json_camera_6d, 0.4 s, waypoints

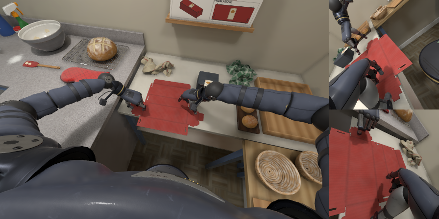R 123 -18 685, 5 55 83, -68 -59 43, 71, tips 15 -12 123, 15 106 124, 6 43 75, -10 40 66, -22 39 60. L -153 -3 712, 8 52 85, -97 -14 18, 32, tips 15 -15 113, 16 -81 117, 6 -44 73, -10 -40 65, -21 -39 58. Base. Camera 636, 0 -51 -86
{"right": {"position": [0.123, -0.018, 0.685], "rotation": [-0.734, 0.589, -0.339, -0.677, -0.595, 0.434], "gripper": 0.071, "thumb": [0.015, -0.012, 0.123], "index": [0.015, 0.106, 0.124], "middle": [0.006, 0.043, 0.075], "ring": [-0.010, 0.040, 0.066], "little": [-0.022, 0.039, 0.060]}, "left": {"position": [-0.153, -0.003, 0.712], "rotation": [-0.216, 0.839, -0.499, -0.973, -0.141, 0.184], "gripper": 0.032, "thumb": [0.015, -0.015, 0.113], "index": [0.016, -0.081, 0.117], "middle": [0.006, -0.044, 0.073], "ring": [-0.010, -0.040, 0.065], "little": [-0.021, -0.039, 0.058]}, "base": [0.000, 0.000, 0.000]}

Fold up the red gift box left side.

{"right": {"position": [0.131, 0.015, 0.675], "rotation": [-0.500, 0.750, -0.432, -0.862, -0.387, 0.326], "gripper": 0.071, "thumb": [0.015, -0.012, 0.123], "index": [0.015, 0.106, 0.124], "middle": [0.006, 0.044, 0.075], "ring": [-0.010, 0.040, 0.066], "little": [-0.022, 0.039, 0.060]}, "left": {"position": [-0.163, 0.001, 0.713], "rotation": [-0.209, 0.841, -0.499, -0.956, -0.069, 0.285], "gripper": 0.038, "thumb": [0.015, -0.011, 0.114], "index": [0.015, -0.083, 0.114], "middle": [0.006, -0.044, 0.075], "ring": [-0.010, -0.041, 0.066], "little": [-0.021, -0.039, 0.059]}, "base": [0.000, 0.000, 0.000]}
